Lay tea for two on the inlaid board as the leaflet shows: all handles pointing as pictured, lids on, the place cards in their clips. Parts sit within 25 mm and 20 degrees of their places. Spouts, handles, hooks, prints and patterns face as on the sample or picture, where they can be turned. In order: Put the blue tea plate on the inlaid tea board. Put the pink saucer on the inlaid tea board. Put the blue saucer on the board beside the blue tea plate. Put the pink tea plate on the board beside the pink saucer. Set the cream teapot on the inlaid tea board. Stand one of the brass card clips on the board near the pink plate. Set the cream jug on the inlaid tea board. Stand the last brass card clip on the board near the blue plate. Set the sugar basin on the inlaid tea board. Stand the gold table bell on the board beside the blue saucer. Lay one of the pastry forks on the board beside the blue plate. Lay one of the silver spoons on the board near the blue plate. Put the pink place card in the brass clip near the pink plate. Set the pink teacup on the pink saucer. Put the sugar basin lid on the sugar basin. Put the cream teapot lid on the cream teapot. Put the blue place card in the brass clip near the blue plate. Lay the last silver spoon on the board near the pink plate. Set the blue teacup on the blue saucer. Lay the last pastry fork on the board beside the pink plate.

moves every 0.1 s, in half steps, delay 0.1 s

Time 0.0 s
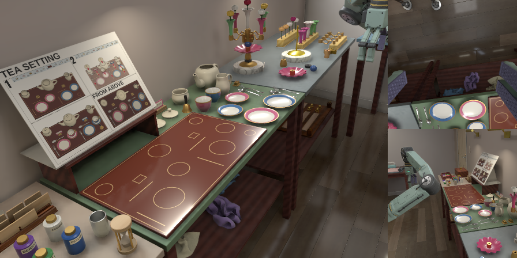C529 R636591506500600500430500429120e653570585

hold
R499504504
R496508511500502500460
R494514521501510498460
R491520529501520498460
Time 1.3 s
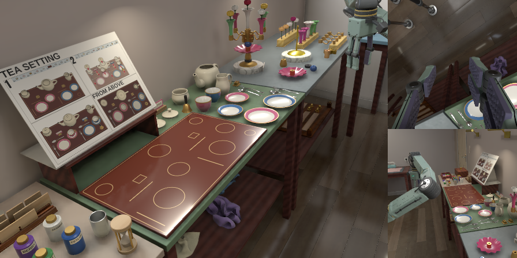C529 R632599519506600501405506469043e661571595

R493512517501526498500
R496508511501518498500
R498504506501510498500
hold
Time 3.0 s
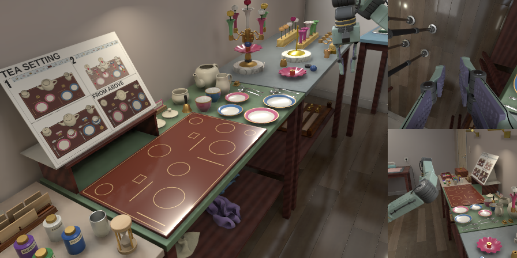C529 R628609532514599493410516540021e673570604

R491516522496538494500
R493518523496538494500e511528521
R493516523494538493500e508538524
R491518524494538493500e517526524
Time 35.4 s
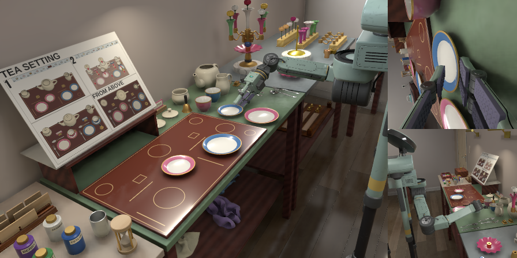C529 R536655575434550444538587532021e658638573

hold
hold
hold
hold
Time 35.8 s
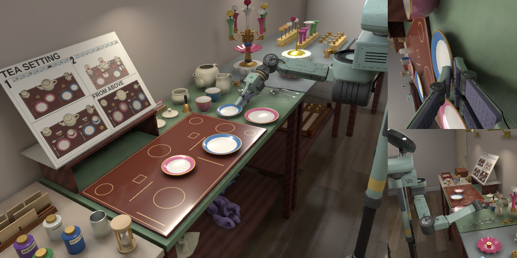C529 R535656574434550444538587532003e658639573

hold
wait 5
R502498501
hold
hold
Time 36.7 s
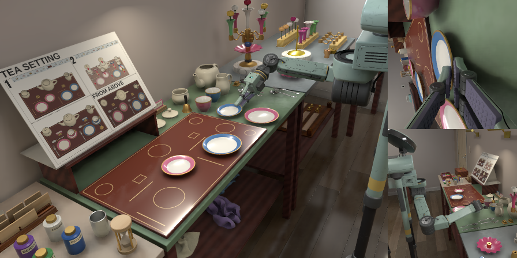C529 R536656574434550444539586533003e658638573

R500498500
R500496500
R500488500
R499478497
R496468488500496500500
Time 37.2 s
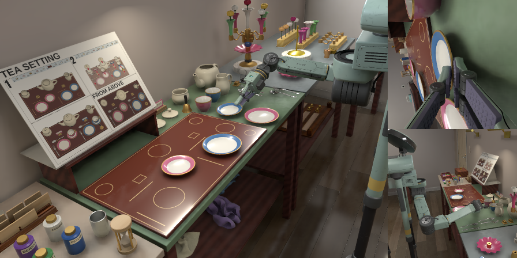C529 R536654574434551444539586533003e658638573

R491460473497492501500
R485466445497486501500
R477476420499482502500
R472486406499478502500
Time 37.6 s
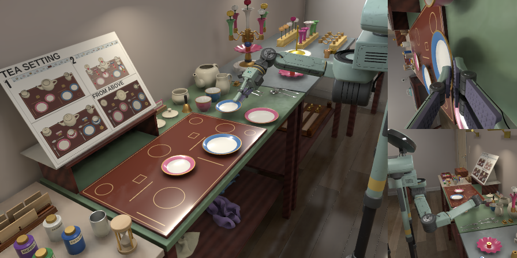C529 R533648566439550439536586535003e656634576

R471492403499476502500
R475498411497480501500
R481500428497484501500
R487502450
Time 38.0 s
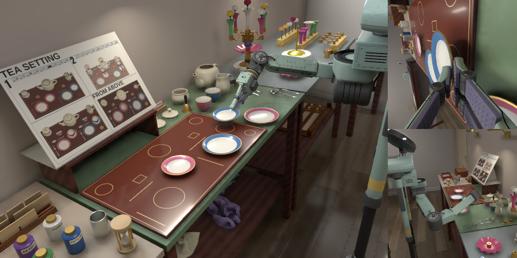C529 R527646547448550431530586540003e648634579

R491502469499496502500
R494500487
hold
hold
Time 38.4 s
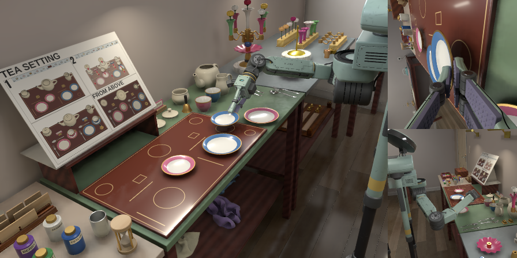C529 R526647541450550429528587541003e645634580

hold
R502506501
R500514500
R500520500
R499522502
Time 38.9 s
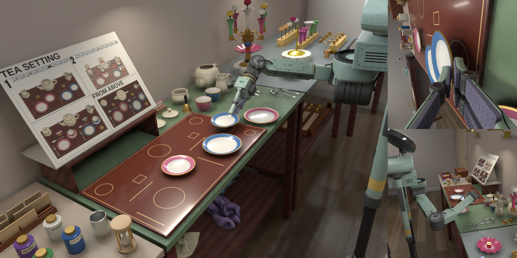C529 R526649541450550429528587541003e645635580

R501520503
R500516500
R500508500
R500502500500500500513
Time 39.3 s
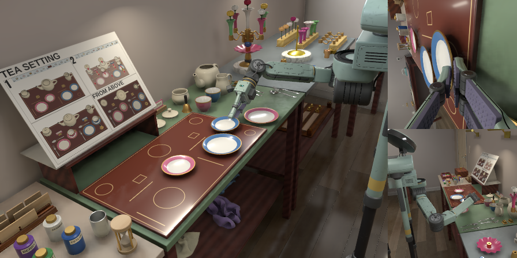C529 R526653541450550429528587541003e645637579

hold
hold
hold
hold
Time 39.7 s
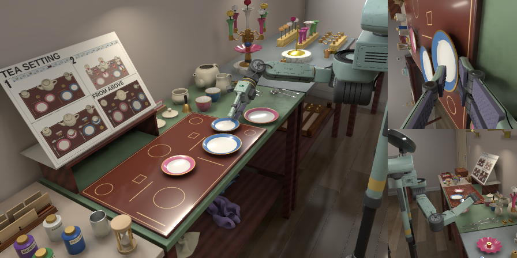C529 R525653541450550429528587541018e645637579

hold
R505498508
R512490518
R519476529
